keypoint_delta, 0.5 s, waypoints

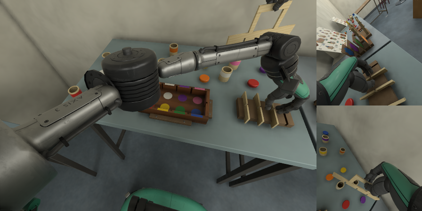R 310 166 448, -1 100 -1, -23 1 97, 1, tips 16 38 124, 24 53 126, 6 54 125, -10 42 56, -22 41 51. L 355 389 257, -1 100 0, -97 -1 24, 17, tips 15 -31 124, 24 -63 125, 7 -63 125, -10 -40 66, -22 -39 60. Base. Camera 429, -4 81 58, 100 5 0

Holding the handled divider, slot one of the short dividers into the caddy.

R499500500501499504503499495t502511496i498494498m500495498r500500500l501499500 L500504500507501499494501502t500495500i500504500m500505500r500500500l501500500 B500499500
